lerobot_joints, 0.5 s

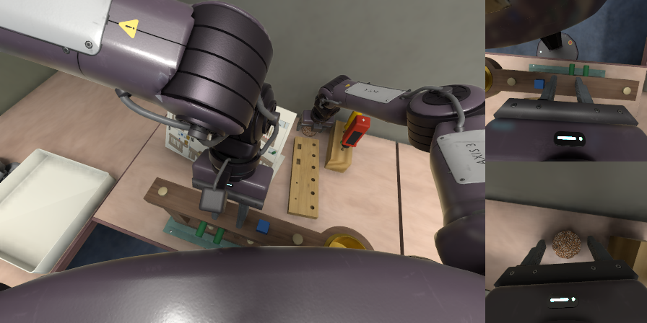R joints 80 27 -120 48 -43 4 129, 673 -310 16, 30 -5 -95, -15 -99 0, 84. L joints 127 14 -99 126 -66 49 4, 230 17 318, -32 12 -94, 37 93 0, 36. Torso joints 808. Base. Camera 125 -4 683, 51 -2 -86, -4 -100 0
{"right_j1.pos": 79.9, "right_j2.pos": 27.2, "right_j3.pos": -120.1, "right_j4.pos": 47.5, "right_j5.pos": -42.8, "right_j6.pos": 4.2, "right_j7.pos": 128.6, "right_grip.pos": 76, "left_j1.pos": 127.2, "left_j2.pos": 14.2, "left_j3.pos": -99.0, "left_j4.pos": 126.2, "left_j5.pos": -65.9, "left_j6.pos": 48.9, "left_j7.pos": 4.4, "left_grip.pos": 33, "t1.pos": 807.8, "forward.pos": 0.0, "left.pos": 0.0, "turn_left.pos": 0.0}

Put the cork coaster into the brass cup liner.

{"right_j1.pos": 79.9, "right_j2.pos": 27.0, "right_j3.pos": -120.0, "right_j4.pos": 47.6, "right_j5.pos": -43.0, "right_j6.pos": 4.1, "right_j7.pos": 128.7, "right_grip.pos": 72, "left_j1.pos": 127.2, "left_j2.pos": 14.2, "left_j3.pos": -99.0, "left_j4.pos": 126.2, "left_j5.pos": -66.0, "left_j6.pos": 48.9, "left_j7.pos": 4.4, "left_grip.pos": 33, "t1.pos": 807.8, "forward.pos": -0.1, "left.pos": -0.1, "turn_left.pos": 0.0}
